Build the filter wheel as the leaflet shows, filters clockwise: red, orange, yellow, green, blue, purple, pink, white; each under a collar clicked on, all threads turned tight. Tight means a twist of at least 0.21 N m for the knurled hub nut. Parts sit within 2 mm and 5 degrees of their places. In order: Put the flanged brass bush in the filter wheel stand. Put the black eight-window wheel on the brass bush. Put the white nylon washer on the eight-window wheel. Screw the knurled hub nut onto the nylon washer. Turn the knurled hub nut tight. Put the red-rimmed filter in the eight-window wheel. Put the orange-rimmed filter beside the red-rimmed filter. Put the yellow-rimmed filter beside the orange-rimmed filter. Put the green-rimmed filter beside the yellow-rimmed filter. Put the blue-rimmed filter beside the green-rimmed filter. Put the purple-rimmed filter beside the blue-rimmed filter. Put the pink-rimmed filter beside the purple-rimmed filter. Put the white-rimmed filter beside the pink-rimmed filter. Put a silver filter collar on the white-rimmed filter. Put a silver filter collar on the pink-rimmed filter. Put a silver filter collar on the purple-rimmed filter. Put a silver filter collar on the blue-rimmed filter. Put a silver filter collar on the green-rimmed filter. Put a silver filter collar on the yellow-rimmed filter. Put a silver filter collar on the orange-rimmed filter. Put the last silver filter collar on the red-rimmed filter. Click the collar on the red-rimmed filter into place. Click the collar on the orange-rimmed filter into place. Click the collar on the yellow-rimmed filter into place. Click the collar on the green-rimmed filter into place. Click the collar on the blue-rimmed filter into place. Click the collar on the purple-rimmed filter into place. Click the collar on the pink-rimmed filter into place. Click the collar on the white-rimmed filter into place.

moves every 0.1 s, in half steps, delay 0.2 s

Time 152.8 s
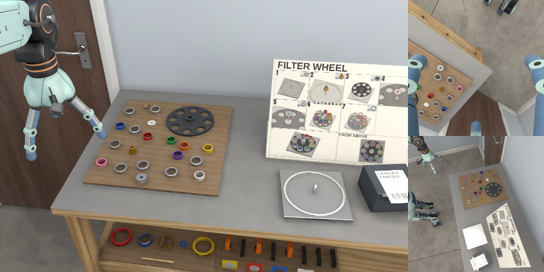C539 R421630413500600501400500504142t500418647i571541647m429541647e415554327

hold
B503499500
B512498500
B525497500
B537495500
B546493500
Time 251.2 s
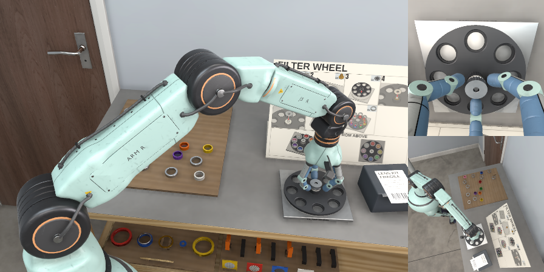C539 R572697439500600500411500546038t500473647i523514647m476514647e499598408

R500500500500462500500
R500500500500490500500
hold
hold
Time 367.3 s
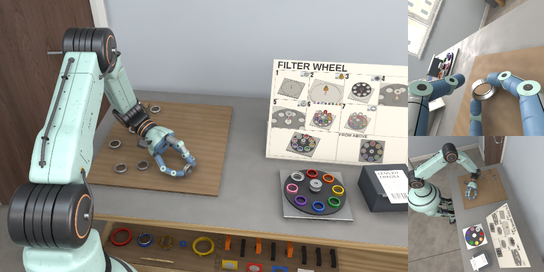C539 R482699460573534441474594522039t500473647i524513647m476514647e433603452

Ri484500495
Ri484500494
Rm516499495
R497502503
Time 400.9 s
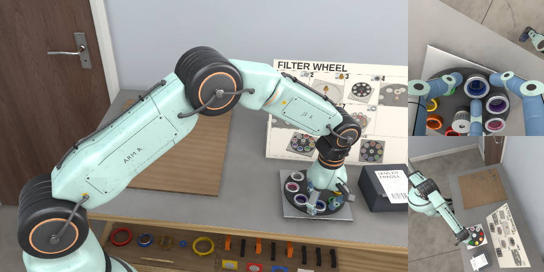C539 R571699423500600500402500520044t500470647i526516646m474515646e499593401

R451470532499504501500
R423486547499506501500
R412494555500508500500
R412498555500508500500
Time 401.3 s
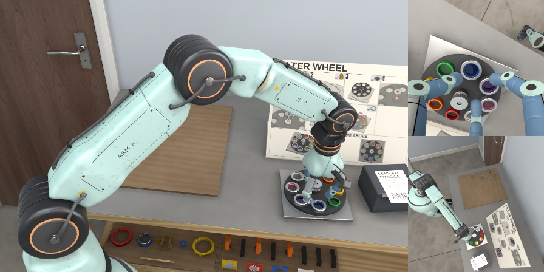C539 R566691426500600500402500521044t500470647i526516646m474515646e494586402

R413500553500508503500
R413500556500508503500
R413500556500508500500
R412500555500508500500
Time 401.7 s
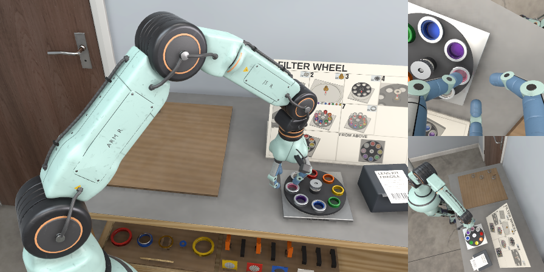C539 R547691439500600500404500527045t500470647i526516646m474515647e482578407

R412500555501508501500
R415500555501510501500
R415500555499510501500
R415500555499508501500
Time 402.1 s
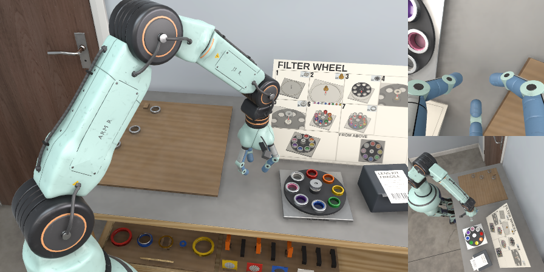C539 R528691451501600500406501533045t500470647i526516646m474515647e472574412

R412500555501508501500
R413500553501508501500
R412500555501508501500
R413500556501508501500
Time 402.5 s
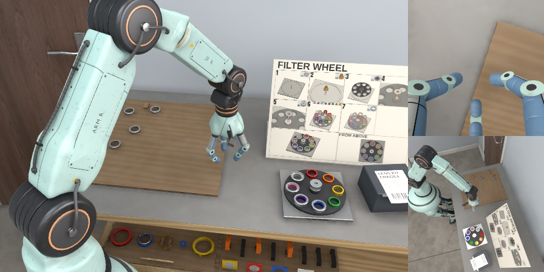C539 R509691464501600500408501539045t500470647i526516646m474515647e462571417

R413500556500508500500
R413500556500508500500
R415500555501508501500
R412500555500508503500
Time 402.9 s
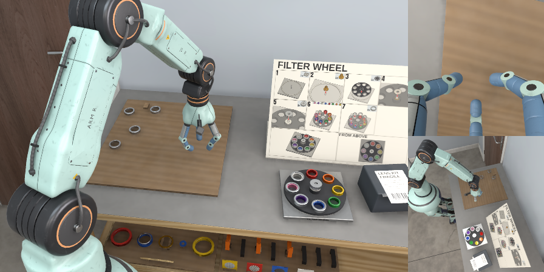C539 R489691476501600500411501545045t500470647i526516646m474515647e453571421

R412500555500508503500
R413500556501508501500
R412500555500508500500
R413500556500508500500
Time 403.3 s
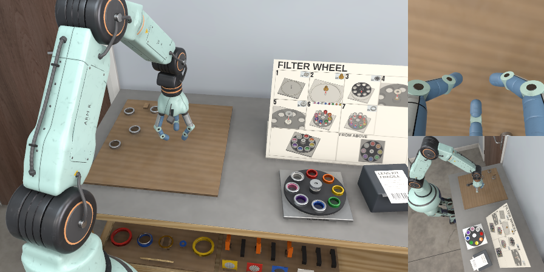C539 R470691489500600500414500551045t500470647i526516646m474515647e446572426

R413502556501508501500
R416506554501508501500
R423508550501508501500
R436510540501508501500
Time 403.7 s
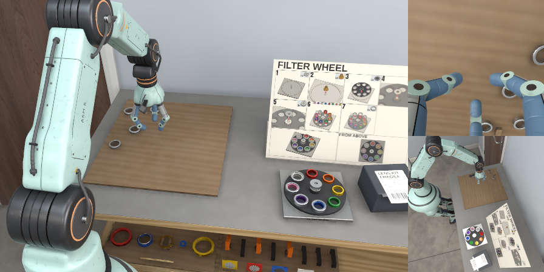C539 R451691501500600499417501556045t500470647i526516646m474515647e438576432

R455510528501508501500
R470508520500508500500
R484504509
hold
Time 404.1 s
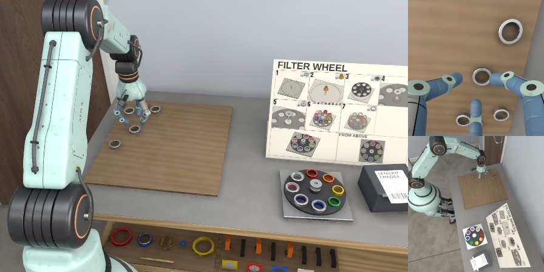C539 R437693510500600500421500561045t500470647i526516646m474515647e432582438

hold
hold
R501530501
R500558500
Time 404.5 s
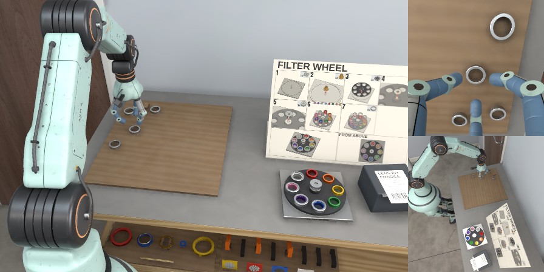C539 R435693511500600499422501562045t500470647i526516646m474515647e431583439

R500556500
R500536500
R500516500
hold
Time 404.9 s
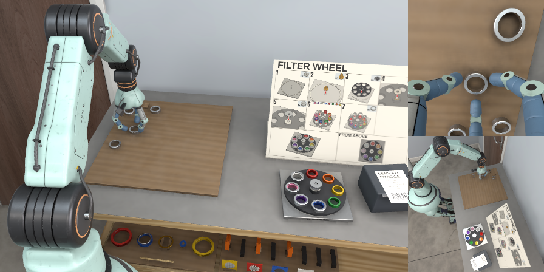C539 R435702511500600499422501562045t500470647i526516646m474515647e432587442

hold
Rt500505500i497497501m503498501
hold
Rt500505500i497497500m504498500
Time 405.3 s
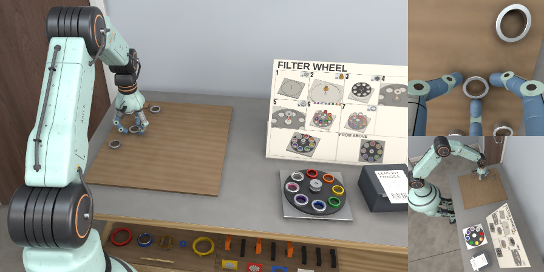C539 R435704512500600500422500562044t500470647i526516646m474515646e432588443

Rt500505500i495497500m505497500
Rt500505500i495497500m505497500
Rt500501500i498499500m505498500
Rt500503499i495497498m505497498
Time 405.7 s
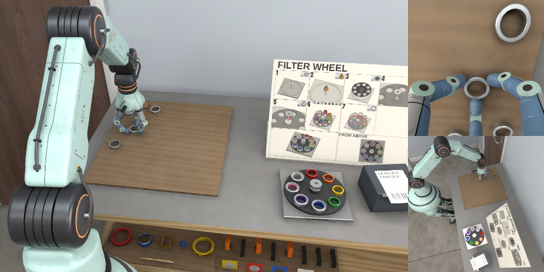C539 R435704512500600500422500562036t500476647i523513647m476513647e432588443

Rt500508496i489494495m511494495
Rt500512495i485491493m514492493
R500504497500500500500i486492493
Rt500510496
R501502499
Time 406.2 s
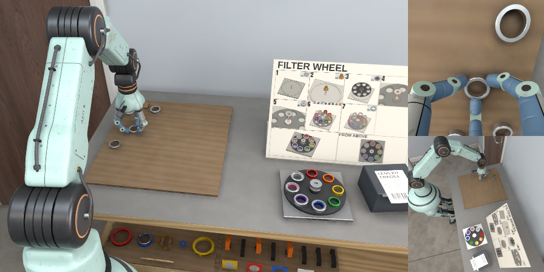C539 R435704511500600500422500562033t500477646i522513646m478512646e432588443

Rm514494494
hold
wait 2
R500498500
R500490500
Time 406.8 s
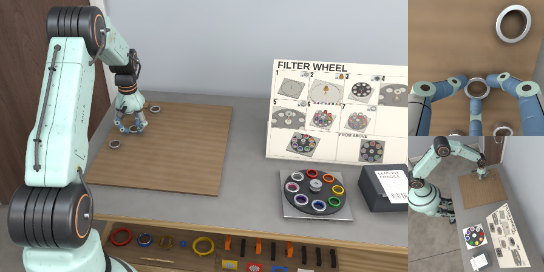C539 R435704511500600500422500563032t500477646i522513646m478512646e432587443

R501474499
R503456497
R520446489500504500500
R549448473500510500500
